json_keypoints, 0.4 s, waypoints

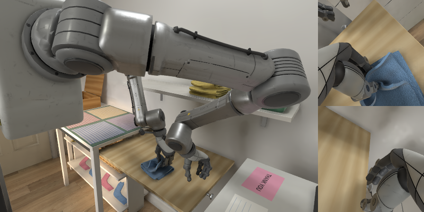R 497 -238 816, 0 0 -100, 97 -26 0, 39, tips 14 23 134, 25 78 135, 6 79 135, -11 79 132. L 516 -34 772, 9 34 -94, -6 94 34, 2, tips 18 -45 132, 24 -62 135, 7 -63 135, -11 -59 131. Base. Camera -69 -563 1299, 70 66 -29, 69 -72 2
{"right": {"points": [497.2, -238.5, 936.1, 468.9, -230.4, 816.0, 526.0, -245.8, 816.1], "thumb": [14.0, 23.0, 134.2], "index": [24.7, 77.9, 135.2], "middle": [6.4, 78.8, 135.1], "ring": [-11.3, 79.1, 131.6]}, "left": {"points": [505.0, -74.8, 884.0, 515.2, -23.5, 775.5, 516.6, -44.0, 768.1], "thumb": [17.7, -44.6, 132.5], "index": [24.3, -62.5, 134.8], "middle": [6.7, -62.6, 134.9], "ring": [-11.1, -58.6, 131.4]}, "base": [0.0, 0.0, 0.000]}

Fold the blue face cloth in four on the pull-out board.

{"right": {"points": [497.2, -238.1, 936.3, 468.9, -230.2, 816.2, 526.1, -245.7, 816.3], "thumb": [14.1, 22.8, 134.2], "ring": [-11.3, 78.5, 131.5]}, "left": {"points": [506.1, -81.3, 883.6, 514.2, -28.9, 775.5, 516.3, -47.5, 768.5], "thumb": [18.8, -60.0, 126.2], "index": [22.9, -52.8, 131.0], "middle": [6.4, -57.3, 132.8], "ring": [-11.1, -58.6, 131.0]}}
